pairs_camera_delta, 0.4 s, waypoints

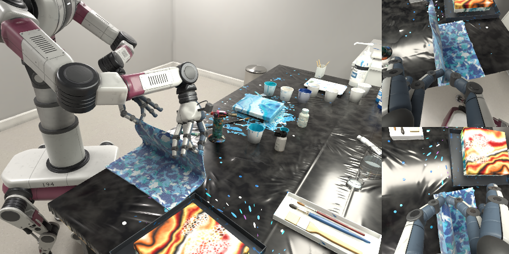R 22 67 857, 20 98 2, -70 15 -70, 0, tips 0 -10 145, 23 86 142, 0 8 147, -23 78 145. L -195 -29 1002, 44 89 -7, -80 36 -48, 0, tips 0 8 145, 23 -88 140, 0 -9 147, -23 -78 145. Camera 1396, 3 -86 -51

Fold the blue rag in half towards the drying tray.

R: position x=-40 y=+61 z=-23 rotation rx=-3.1 ry=+1.1 rz=+6.9 grip=-1 thumb thumb_x=+0 thumb_y=+29 thumb_z=-18 index index_x=+0 index_y=+0 index_z=+0 middle middle_x=+0 middle_y=-41 middle_z=-30 ring ring_x=+0 ring_y=-1 ring_z=+1 | L: position x=-42 y=+63 z=-24 rotation rx=+1.6 ry=+7.3 rz=+3.0 thumb thumb_x=+0 thumb_y=-28 thumb_z=-19 index index_x=+0 index_y=+0 index_z=+0 middle middle_x=+0 middle_y=+43 middle_z=-32 ring ring_x=+0 ring_y=+0 ring_z=+0
